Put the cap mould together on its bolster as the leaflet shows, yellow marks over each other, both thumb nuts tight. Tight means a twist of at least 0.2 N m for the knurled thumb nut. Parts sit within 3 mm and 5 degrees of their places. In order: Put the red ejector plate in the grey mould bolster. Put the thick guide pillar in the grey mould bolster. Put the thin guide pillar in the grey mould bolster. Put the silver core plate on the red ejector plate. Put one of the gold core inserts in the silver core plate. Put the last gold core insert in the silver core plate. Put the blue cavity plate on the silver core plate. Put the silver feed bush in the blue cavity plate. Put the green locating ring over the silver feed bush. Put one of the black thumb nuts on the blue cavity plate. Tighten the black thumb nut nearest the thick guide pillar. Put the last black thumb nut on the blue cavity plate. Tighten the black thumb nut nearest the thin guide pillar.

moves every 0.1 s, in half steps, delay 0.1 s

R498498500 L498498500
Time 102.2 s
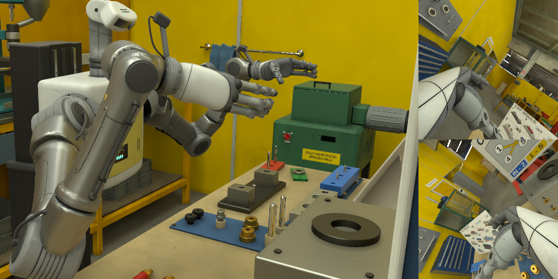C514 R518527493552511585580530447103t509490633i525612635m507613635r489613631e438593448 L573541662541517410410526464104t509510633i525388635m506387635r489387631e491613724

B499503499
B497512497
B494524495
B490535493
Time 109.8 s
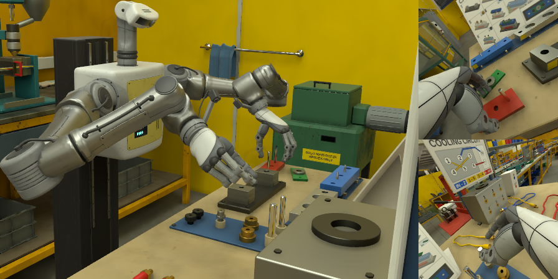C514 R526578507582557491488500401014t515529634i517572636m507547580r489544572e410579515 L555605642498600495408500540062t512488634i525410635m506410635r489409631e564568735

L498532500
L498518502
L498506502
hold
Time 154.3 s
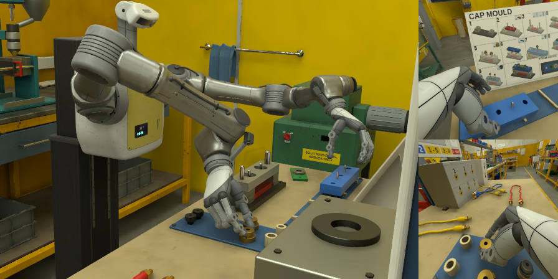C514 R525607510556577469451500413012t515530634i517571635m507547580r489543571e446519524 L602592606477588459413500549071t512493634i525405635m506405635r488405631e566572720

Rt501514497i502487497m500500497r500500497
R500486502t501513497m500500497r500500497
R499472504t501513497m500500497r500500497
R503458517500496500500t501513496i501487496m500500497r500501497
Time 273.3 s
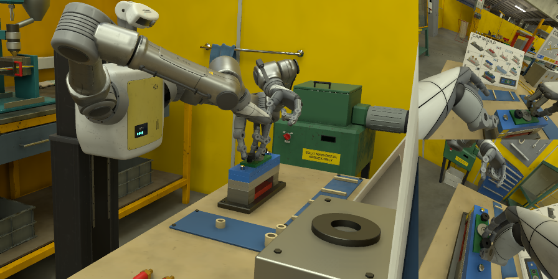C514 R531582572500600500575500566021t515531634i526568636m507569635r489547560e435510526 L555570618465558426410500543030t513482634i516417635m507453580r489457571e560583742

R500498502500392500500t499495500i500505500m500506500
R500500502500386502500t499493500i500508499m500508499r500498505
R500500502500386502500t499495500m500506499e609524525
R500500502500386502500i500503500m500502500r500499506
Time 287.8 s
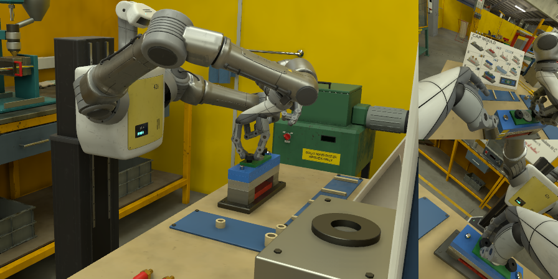C514 R531583572499600499413500550016t516533634i526566636m507566635r489547561e476511543 L556570618465558426410500543030t513482634i516417635m507453580r489457571e560583742

R498500500502614498500t502531488
R498498500500614498500t502531488
R498500500500614498500t502531488e403502455
R498500500502614498500t502531488
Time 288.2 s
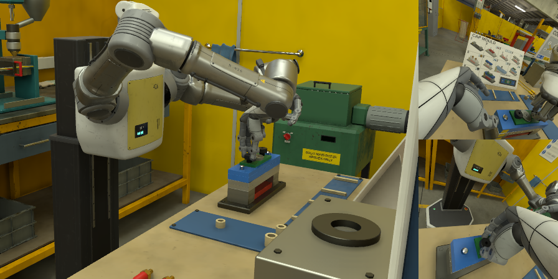C514 R531583572499600499478501598016t516533634i526566636m507566635r489547561e460511533 L555570618465558426410500543030t513482634i516417635m507453580r489457571e560583742

R498500500502612498500t502531488i497483494e406504468
R498498500500602498500t502531488e422502480
R498498500501590496500t502531488e440494492
R500498502501576496500t502531488e459486500
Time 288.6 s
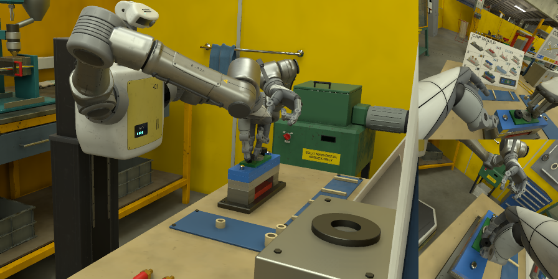C514 R531583572499600499554501584016t516533634i526566636m507566635r489547561e441510527 L555570618465558426410500543030t513482634i516417635m507453580r489457571e560583742

R500498502500558498500t502531488
R500498500500532498500t502531488i497484494
R500498500500512498500t502531488
R500498500t502532487
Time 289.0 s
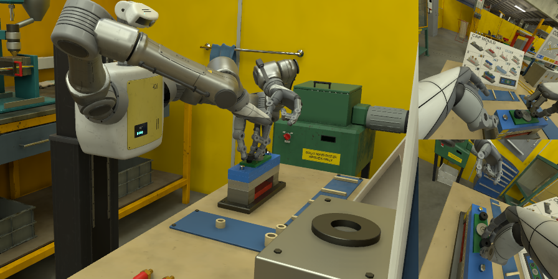C514 R531583572500600500583500555016t516533634i527565636m508566635r489547561e435506528 L555570618465558426410500543030t513482634i516417635m507453580r489457571e560583742

Rt502532487i496485494
Rt501523492i497489496m499491496
R500498500500496500500t500507498i499497499m500497499
R500498500500488500500t500499500i500501500m500501500
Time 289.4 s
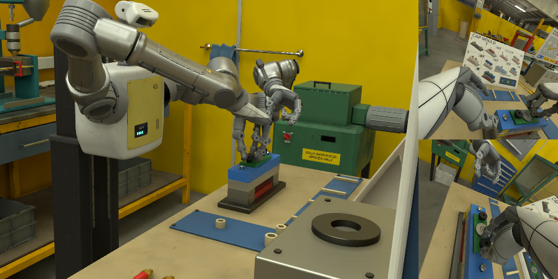C514 R531583572500600500584499555016t516533634i527565636m508566635r489547561e434506528 L555570618465558426410500543030t513482634i516417635m507453580r489457571e560583742

R500496500500470500500
R500496500500448500500i500501500m500501500
R498496500500422500500t500500499
R498496502500404500500t500497500i500502500m500503500
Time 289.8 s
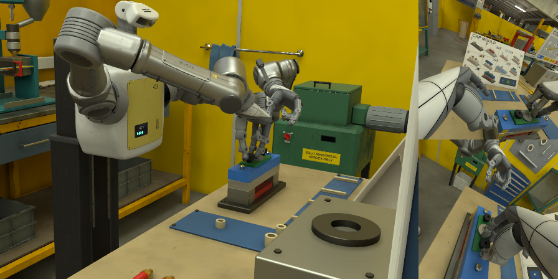C514 R531583572500600500565500576021t515531634i528568636m508568635r489547561e437511525 L555570618465558426409500543030t513482634i516417635m507453580r489457571e560583742

R498496502500394500500t499494500i499508499m500508500r500498503
R498498502502392500500t499494500i499510499m499510500r500497507
R500498502502392502500t499497500i498508499m499506500r500497507e605520528
R499498504500392502500i499502500m499501500r500499506
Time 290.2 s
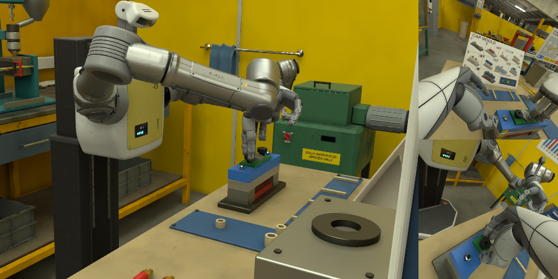C514 R531582571501600501495499600035t514525634i527576635m507577635r489544565e451519525 L555570618465558426410500543030t513482634i516417635m507453580r489457571e560583742

R499496504500392502500i499499500r500500504
R499498504500392502500r500500503
R500500502498392502500e583498554
R497500504498392502500r500500501
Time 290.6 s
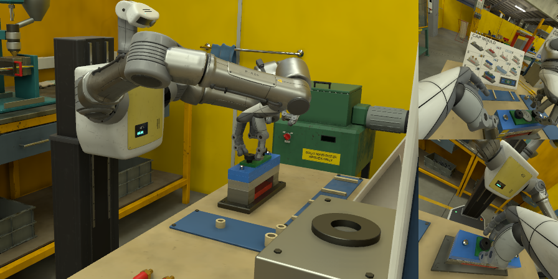C514 R531582572500600501426499567035t514525634i526577635m507576635r489543571e470521533 L556570618465558426410500543030t513482634i516417635m507453580r489457571e560583742

R497496504498392502500e558476557
R497498504498392500500e543442568
R497500504498392500500e529428569
R498500502498402500500
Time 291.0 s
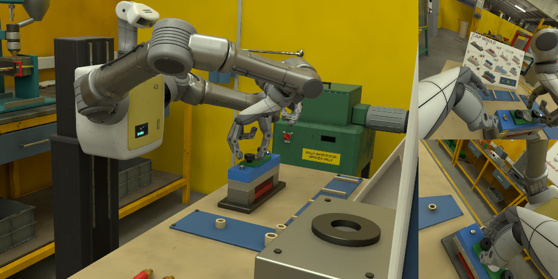C514 R531583572500600501400500496035t514525634i526576635m507576635r489543571e481515544 L556570618465558426410500543030t513482634i516417635m507453580r489457571e560583742

R496500499498440502500
R496500499498478502500
R498500500
hold
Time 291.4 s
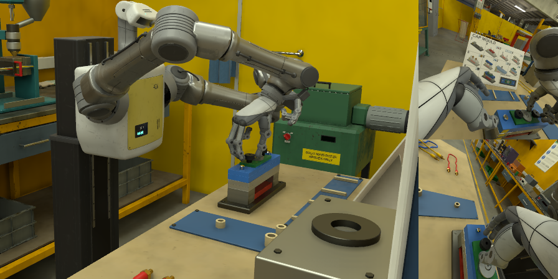C514 R531583572499600500408499461035t514525634i526576635m507576635r489543571e482509550 L556570618465558426410500543030t513482634i516417635m507453580r489457571e560583742

Rt500502500i500499500m500498500
R498498500498500498500t501505500i500496500m500496500
R500498500i500496500m500496500
Rt501505500i500496500m500496500
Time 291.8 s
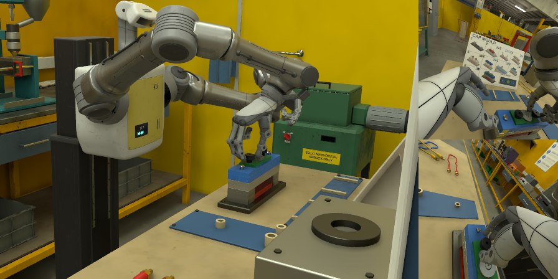C514 R531583572500600500408500461029t515528634i526574635m507574635r489543571e482508550 L556570618465558426410500543030t513482634i516417635m507453580r489457571e560583742

R498498502t501504500i500496500m500496500
Ri500496500m500496500
Rt501503500i500496500m500495500
Rt500499500i500495500m501500500
R498498500500508500500t501509498i499496499m500496498
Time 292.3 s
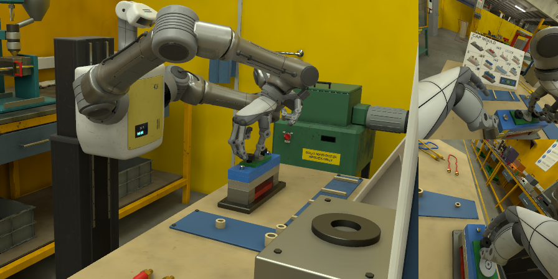C514 R531583572500600500408500461021t515532634i526570635m507569636r489543571e482508550 L556570618465558426410500543030t513482634i516417635m507453580r489457571e560583742

R498498500500538500500t502524492i498490497m499490495r500500497e504508499
R498500500500570498500t504534486i497486494m499484493
R498498500500586498500t503528489i498488496m499487495r500500497
R496498499502590500500t503530487i498486494m500486494r500500497
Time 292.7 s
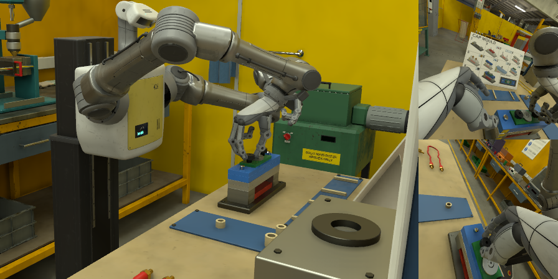C514 R531583572500600499401500486016t516535634i526568635m506568634r489544569e482509549 L556570618465558426410500543030t513482634i516417635m507453580r489457571e560583742

R496498501502590500500t503533485i497484494m499483493r500500497e478516469
R496498501502582498500t504535484m499482492r500500497
R498498502500550498500t504535484i497486495m499481491r500501497
Rt503531486i498490496m500482491r500501497
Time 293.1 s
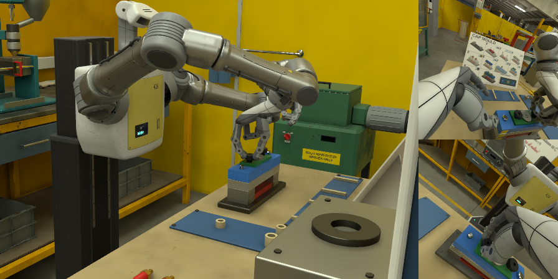C514 R531583571500600499412500547015t516536634i526564634m506570635r489544565e477512542 L556570618465558426410500543030t513482634i516417635m507453580r489457571e560583742

R499498506500504500500t503534484i498489496m500480491r500501497
R499498504t503534484r500501497
Rt503534484m499479491
R499498504500504498500t503533484m499479490r500501499
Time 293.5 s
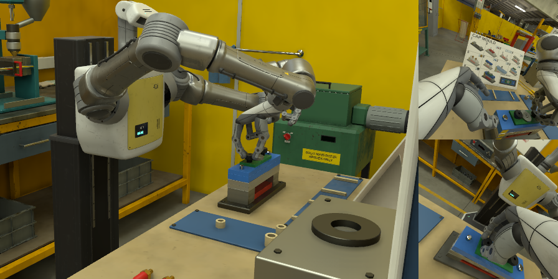C514 R531583571500600499416500554015t516536633i527564634m507570635r489545562e475512541 L556570618465558426410500543030t513482634i516417635m507453580r489457571e560583742

R497498504500520498500t503533484r500501499
R497498504500534500500t503533484
R497498504500526500500t503533484
R501496506t503532485i497491496m499478490
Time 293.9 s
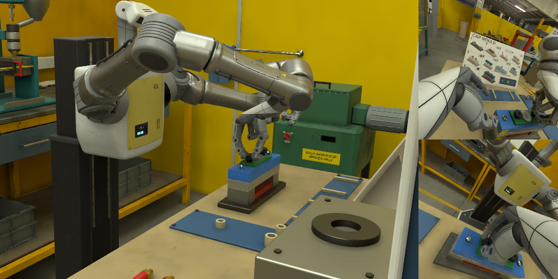C514 R531583571500600499424500565013t516537633i526562634m507571635r489546560e473513539 L555570618465558426410500543030t513482634i516417635m507453580r489457571e560583742

Rt503532485m499477489
Rt503531485
Rt502531485
Rt501523491i498494498m500484493
R502498509t500507498i500498499m500495498
Rt500499500i500501500m500500501
Rm500501500
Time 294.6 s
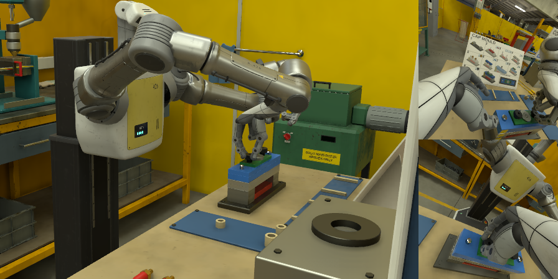C514 R530583571500600500427500568014t516537633i526563634m506571635r489546560e472513539 L555570618465558426410500543030t513482634i516417635m507453580r489457571e560583742

Ri499501500
R501496506t500500499i499501500m500501500
R501490506t500498500i500502500m500503500
R499474504t499492500i500507500m500506500r500499504
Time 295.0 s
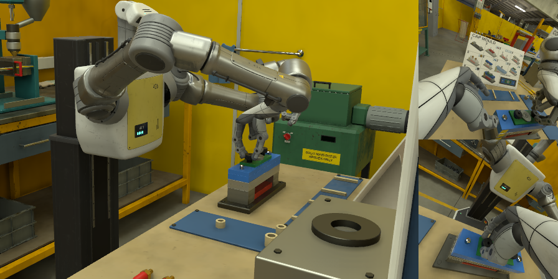C514 R531583571500600500427500568018t516534633i526566634m506573636r489546560e472513539 L555570618465558426410500543030t513482634i516417635m507453580r489457571e560583742

R498460500500494500500t498488500i500512500m500507499r500499506
R494454489498478502500t498490501i499511501r500499507e510484518
R491456476495460503500t499496501i499506501m501501500r500499506e519482526
R489458465493440503500m501499501r500499505e523482529
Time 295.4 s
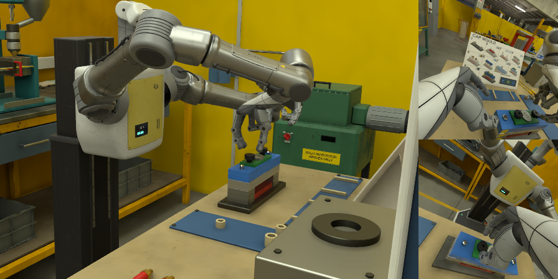C514 R531576571500600499423500563039t514523633i526577635m506580635r489545565e472510541 L555570618465558426410500543030t513482634i516417635m507453580r489457571e560583742

R486462458491426504500i500499500r500499504e519480528
R483464456489422504500m500499500
R481466455487422503500e499470522
R481466455485422501500e484452527
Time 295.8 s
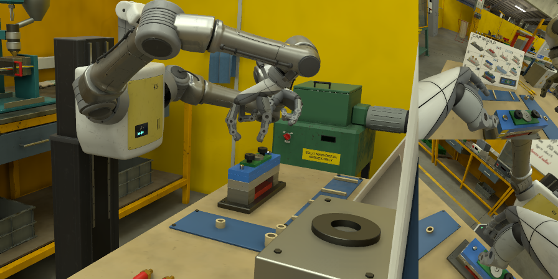C514 R528568562500600494402501520039t514523634i526578635m507579636r489544571e474505545 L556570618465558426410500543030t513482634i516417635m507453580r489457571e560583742

R479468455486420499500e470444526
R479470455488420500500e457452512
R477472454488420498500e444466495
R477474452489420496500e430474482
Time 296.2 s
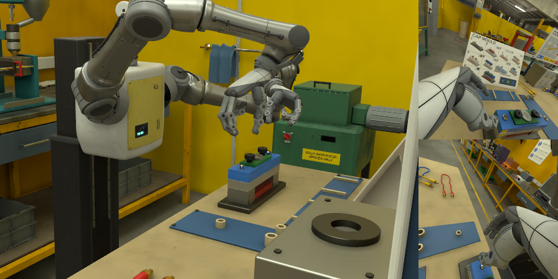C514 R525562552506599487407501464038t514523634i526578635m507578635r489544571e466495548 L555570618465558426410500543030t513482634i516417635m507453580r489457571e560583742

R475476454489424494500
R476480458491430494500
R481486465493440494500
R485494472495454497500
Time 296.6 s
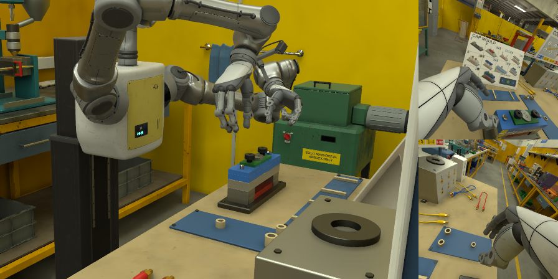C514 R521557543517598487439501421038t514523634i526578635m507578635r489544571e449491542 L555570618465558426410500543030t513482634i516417635m507453580r489457571e560583742

R490500482496468497500
hold
hold
R498498502498500500500
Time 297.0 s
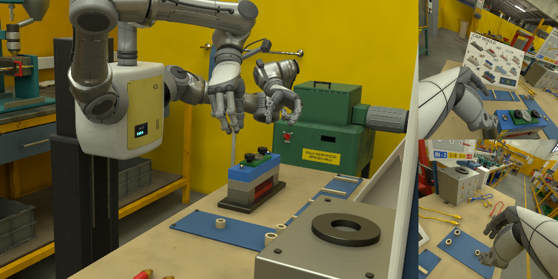C514 R519557538522597490460500408038t514523634i526578635m507578635r489544571e439493538 L555570618465558426410500543030t513482634i516417635m507453580r489457571e560583742

R498498502
hold
hold
hold
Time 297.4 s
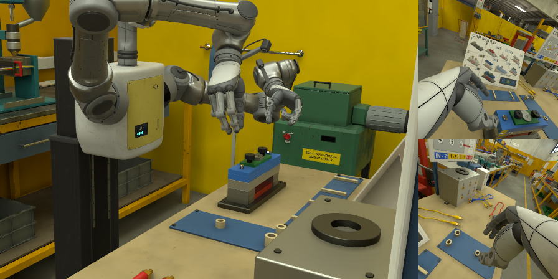C514 R519557538522597489460499408038t514523634i526578635m507578635r489544571e439493538 L555570618465558426410500543030t513482634i516417635m507453580r489457571e560583742

hold
hold
hold
hold
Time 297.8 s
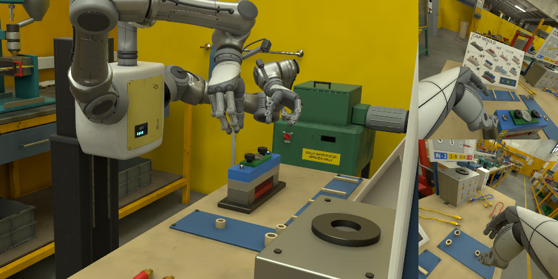C514 R519557538522597489460499408038t514523634i526578635m507578635r489544571e439493538 L555570618465558426410500543030t513482634i516417635m507453580r489457571e560583742

hold
hold
hold
hold
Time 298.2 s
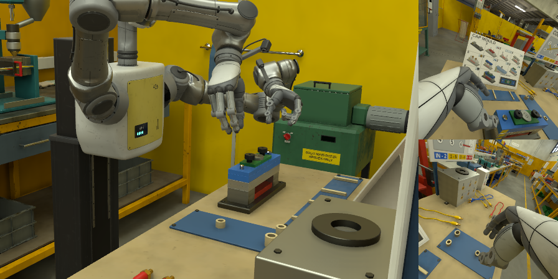C514 R519557538522597490460499408038t514523634i526578635m507578635r489544571e439493538 L555570618465558426410500543030t513482634i516417635m507453580r489457571e560583742

done
